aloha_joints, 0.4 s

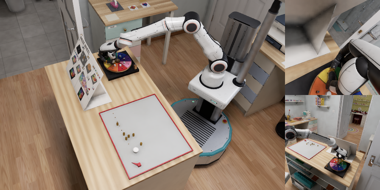R joints 54 34 84 -44 33 44, 472 -637 64, 1 -6 -100, 18 -98 7, 0, tips 24 51 154, 26 79 156, 10 64 89, -14 60 80, -31 60 72. Torso joints 464. Base. Camera 1360 394 1267, -52 -40 -75, -65 75 5
[0.937, 0.594, 1.466, -0.775, 0.581, 0.769, 0.00, 0.024, 0.051, 0.154, 0.026, 0.079, 0.156, 0.010, 0.064, 0.089, -0.014, 0.060, 0.080, -0.031, 0.060, 0.072, 0.464, 0.000, 0.000, 0.000]

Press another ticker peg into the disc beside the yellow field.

[0.934, 0.595, 1.469, -0.799, 0.573, 0.796, 0.00, 0.026, 0.062, 0.150, 0.028, 0.068, 0.151, 0.010, 0.064, 0.089, -0.015, 0.060, 0.080, -0.030, 0.060, 0.072, 0.464, 0.000, 0.000, 0.000]
